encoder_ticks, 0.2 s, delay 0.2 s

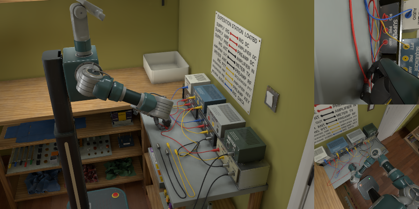R joints 66 12 -118 104 12 -99 70, 454 5 2, 30 -61 -73, 89 45 0, 2, tips 18 34 106, 20 58 107, 7 44 72, -10 40 64, -21 39 58. Torso joints 732. Base. Camera 72 -1411 1031, 19 84 -51, 97 -23 -1
2803,2183,708,3236,2183,922,2840,2,18,34,106,20,58,107,7,44,72,-10,40,64,-21,39,58,732,0,0,2048

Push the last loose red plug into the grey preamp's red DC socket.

2813,2192,712,3255,2187,919,2833,0,21,55,93,23,37,93,7,44,67,-10,41,59,-20,40,54,732,0,0,2048
